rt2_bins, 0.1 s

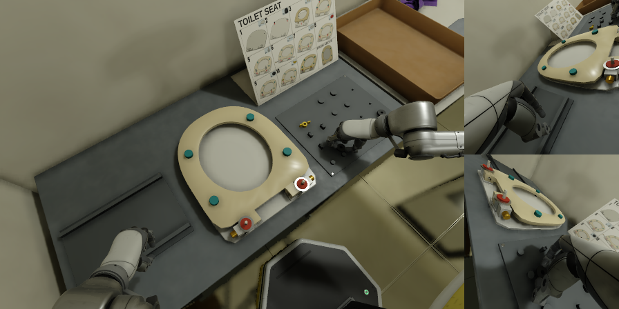R 420 -264 3, 2 1 -100, 82 57 3, 11, tips 16 31 122, 18 70 123, 7 47 73, -11 44 65. L 463 384 106, 0 0 -100, -87 50 0, 5, tips 16 -35 135, 17 -65 135, 7 -47 81, -11 -43 71. Base. Camera 295 226 711, 40 -22 -89, -56 -83 -4

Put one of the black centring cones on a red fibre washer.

0 128 128 132 128 128 128 255 128 128 128 128 128 128 128 128 127 128 128 127 128 128 128 128 128 128 243 128 128 128 128 128 128 128 128 128 128 128 128 128 128 128
